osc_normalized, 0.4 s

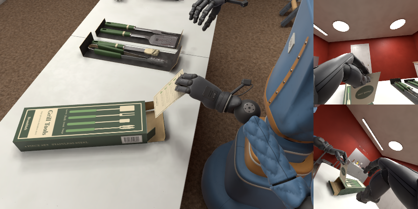R 443 -159 270, 33 63 -71, 32 63 71, 60, tips 17 8 124, 27 84 125, 6 85 124, -16 85 121. L 459 128 230, 71 -50 -49, -66 -24 -71, 0, tips 17 -41 123, 24 -54 124, 6 -52 125, -13 -48 121. Camera 395 701 800, 16 -62 -77, -97 -25 0

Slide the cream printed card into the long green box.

[0.000, 0.000, 0.000, 0.000, 0.000, 0.000, -0.25, 0.000, 0.000, 0.000, 0.000, 0.000, 0.000, 0.000, 0.000, 0.000, 0.000, 0.000, 0.000, 0.030, 0.005, -0.102, 0.014, 0.005, 0.001, 1.00, 0.000, 0.000, 0.000, 0.000, 0.000, 0.000, 0.000, 0.000, 0.000, 0.000, 0.000, 0.000]
